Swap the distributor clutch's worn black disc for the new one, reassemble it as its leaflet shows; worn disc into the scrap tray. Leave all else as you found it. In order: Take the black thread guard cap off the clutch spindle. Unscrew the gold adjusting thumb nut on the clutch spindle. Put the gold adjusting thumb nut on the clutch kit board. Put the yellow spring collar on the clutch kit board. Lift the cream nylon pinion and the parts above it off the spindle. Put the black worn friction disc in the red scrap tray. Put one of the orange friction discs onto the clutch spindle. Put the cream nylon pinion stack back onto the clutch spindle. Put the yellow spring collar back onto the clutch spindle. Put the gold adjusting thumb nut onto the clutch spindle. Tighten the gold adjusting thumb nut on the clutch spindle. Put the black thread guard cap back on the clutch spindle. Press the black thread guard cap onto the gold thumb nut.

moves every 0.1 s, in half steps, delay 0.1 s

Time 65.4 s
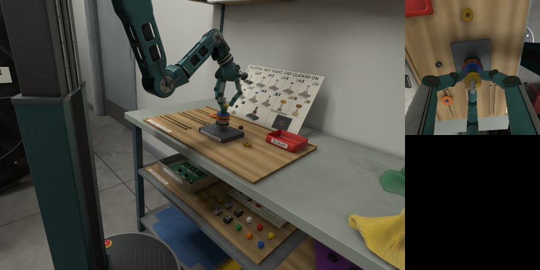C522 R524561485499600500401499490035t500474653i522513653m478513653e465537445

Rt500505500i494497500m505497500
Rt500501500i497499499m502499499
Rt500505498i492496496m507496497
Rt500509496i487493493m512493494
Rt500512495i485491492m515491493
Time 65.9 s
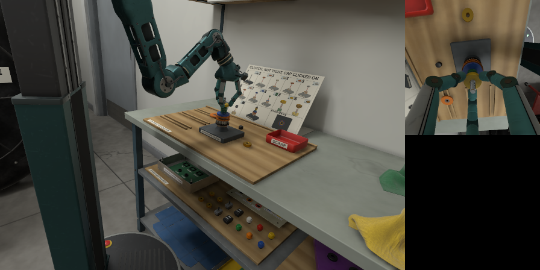C522 R525561485499600500401499490030t500477653i520511653m480512653e465537445

Rt500511495
Rm514492493
hold
R500496500
R500494500
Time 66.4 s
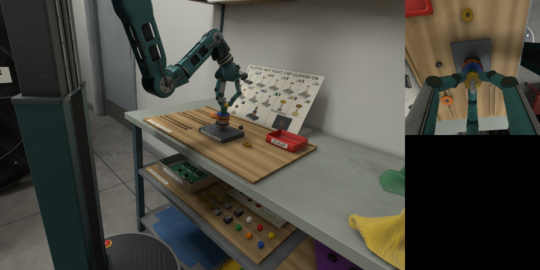C522 R524561485499600500401499490029t500478652i520511653m480511652e465537445

R500484500
R500474500
R500456500
R502440500
R506430501
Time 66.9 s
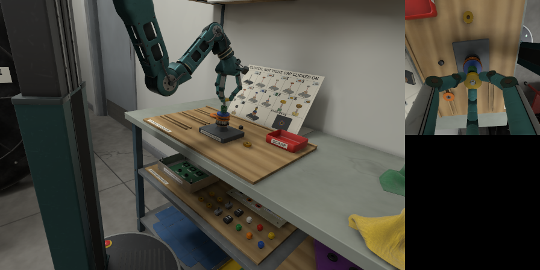C522 R525552485500600500401500490029t500478652i520511653m480511652e469535449

R514430502
R537448508500498500500
R562476511
R582512514
R588540516
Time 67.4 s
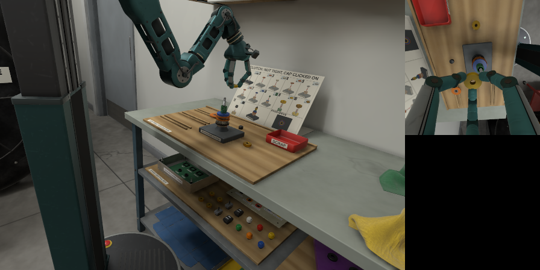C522 R536542487499600500401499489029t500478652i520511653m480511652e480528455

R576570513
R560588511
R549600508502498498500
R545602509
R545604509
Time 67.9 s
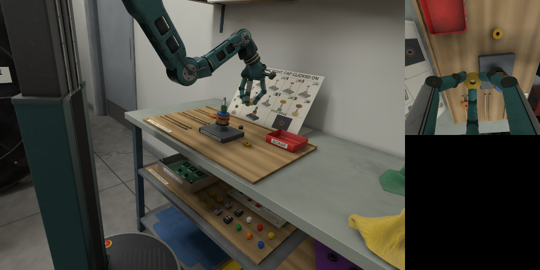C522 R553564490499600500401499488029t500478652i520511653m480511652e484527453

R545602509
R541598507
R531588506
R517566504
R506546503t500507497i489494495m511494495
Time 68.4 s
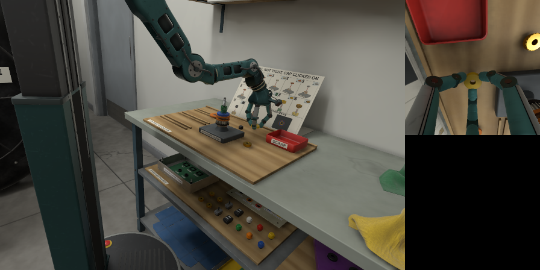C522 R562587492499600500401499488029t500478652i520511653m480511652e489524455

R502530502t500503499i496498499m504498499
R500520500t500499500i501500500m499500500
R500510500t500499500m499501500
Rt500498500i501501500m499501500
Rt500498500i502501500m498501500
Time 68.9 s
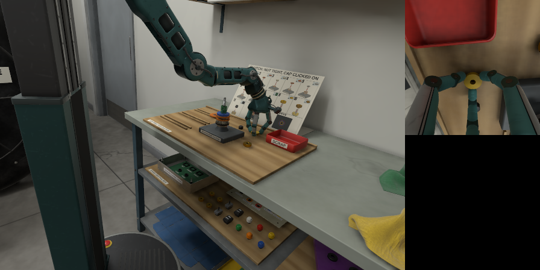C522 R562592492500600500401500488033t500475652i521512653m478513653e490523455

Rt500494500i506503500m495503500
Rt500492500i509505499m493504499
Ri510506499
Ri506503500m497502500
Ri501500500
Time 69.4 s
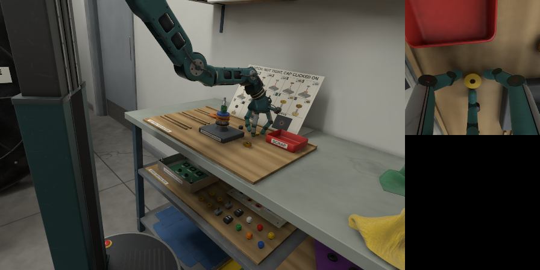C522 R562592492500600500401500488051t500467652i531518652m472516652e489523455

hold
Ri498499500
R500498500
R500488500
R498472500
R488448497
R475426495t500497500i502501500m498501500
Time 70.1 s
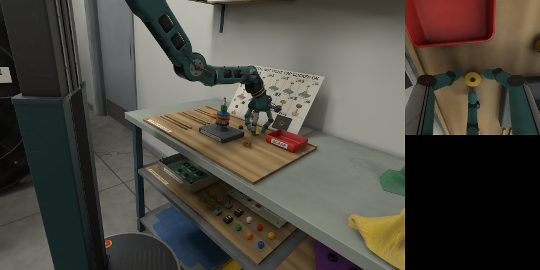C522 R562588492500600500401500488050t500467652i529517652m471517653e488524454

R459410493t500491500i507504500m493504500
R446400490t500489500i509505500m491505500
R440400489
R436402488
R426414487498502502500t500499500
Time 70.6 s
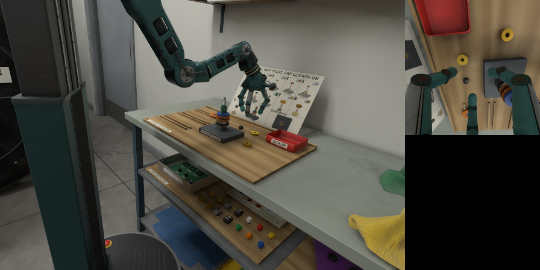C522 R550564490501600501401501488070t500456652i537522652m463521653e480529452

R413428484
R409450483
R413468484
R434486488
R459496493
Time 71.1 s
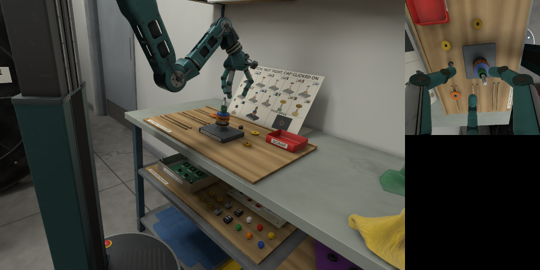C522 R528549486501600501401501489072t500455652i538522652m462522653e471534450

R481500496
hold
hold
hold
hold
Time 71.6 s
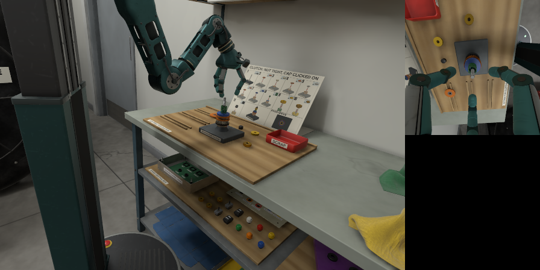C522 R525549485500600500401500489072t500455652i538522652m462522653e470534449

R500506500
R500516500500502500500
R500532500
R500546500
R500560500
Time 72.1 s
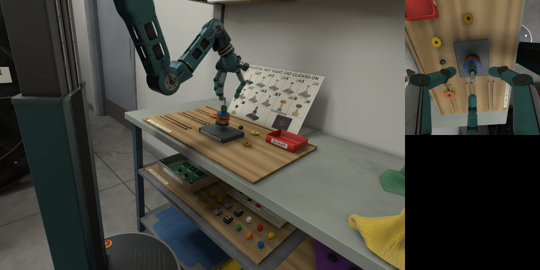C522 R525555485500600500401500490072t500455652i538522652m462522653e467536447

R500566500
R500570500
R500570500
R500564500
R500554500t500503500i498499500m503498500
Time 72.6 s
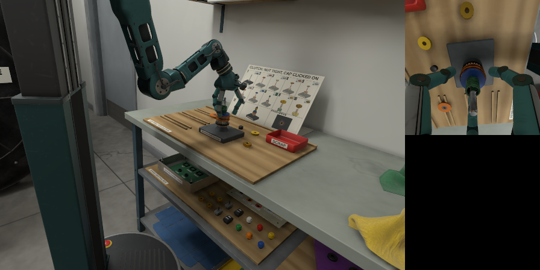C522 R525573485499600500401499490072t500455652i538522652m462522653e462538442

R500538500t500505500i496498500m505497500
R500522500t500505500
R500510500t500505500i496498500m505497500
Rt500505500i496498500m505497500
Rt500505500i496498500m505497500
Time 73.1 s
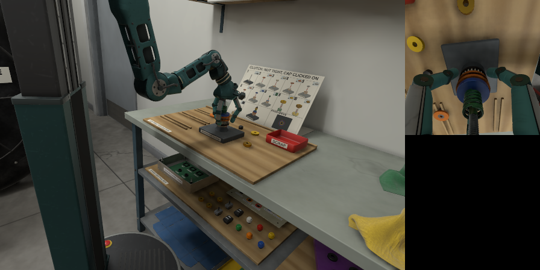C522 R525578485500600500401500490058t500463652i533519652m469518653e460539441

Rt500505500i496498500m505497500
Rt500505500i496498500m505497500
Rt500505500i496498500m501500500
Rt500502500i496498500
Ri498499500m504498499
Rt500505498i494497498m510494497
Rt500509497i489494496m514492495
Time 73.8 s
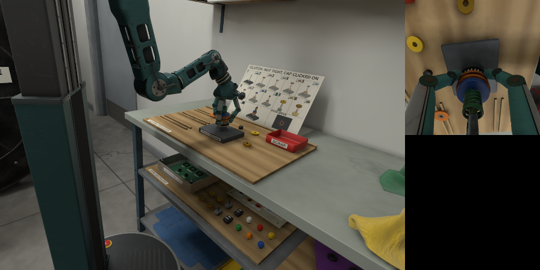C522 R525578485500600500401500490047t500469652i528516652m473516653e460539441

Rt500511496i487493495m515491494
R500498498
R500494498
R500484500
R500472500
R500452500
R500438500
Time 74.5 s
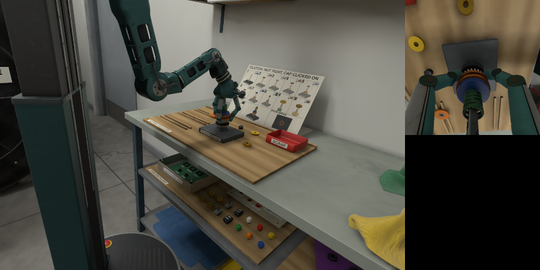C522 R525575485500600500401500490046t500469652i528516652m473516653e461538442

R500430500
R500430500
R500430500
R500430500
R500432500
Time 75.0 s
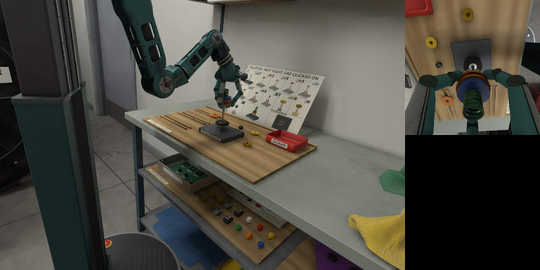C522 R525558485500600500401500490046t500469652i528516652m473516653e467536447

R498434502
R490448515500498500500
R480470533500496500500
R468496554
R460518571498494502500
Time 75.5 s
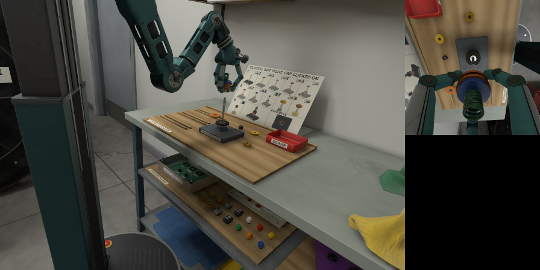C522 R522546490500600500401500488046t500469652i528516652m473516653e470533454

R458546573500494502500
R461570565500494500500
R468586552
R473592546502496500500
R476596539502496500500
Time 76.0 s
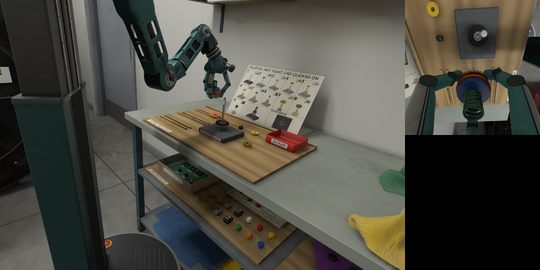C522 R513562507500600499401499484046t500469652i528516652m473516653e463534455

R476596539502496500500
R478588535
R483578528502498500500
R490560517
R497542506t500507498i491495497m510494496
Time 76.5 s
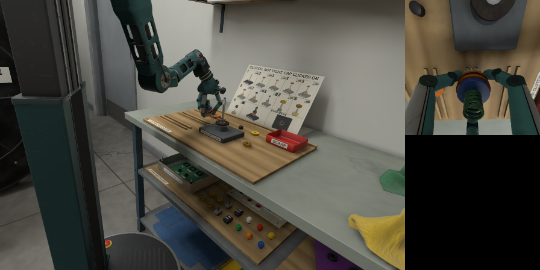C522 R507585516499600499402499481046t500469652i528516652m473516653e460535454

R500526500t500502499i497498499m504498499
R500516498t500499500i501500500m499500500
R500506500t500499500i501501500m499501500
R500500500t500498500i501501500m499501500
Rt500498500i502501500m498501500
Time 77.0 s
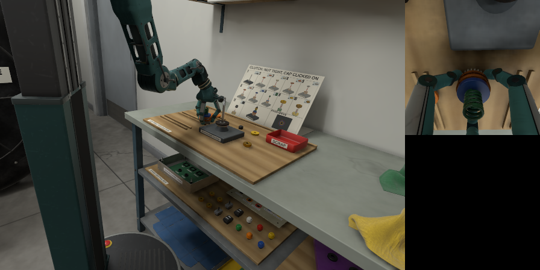C522 R507590516500600500402500481050t500467652i530517652m471517653e459535454

Rt500494500i505503500m495503500
Rt500490500i509505500m490506500
Rt500491500i507504500
Rm495503499
hold
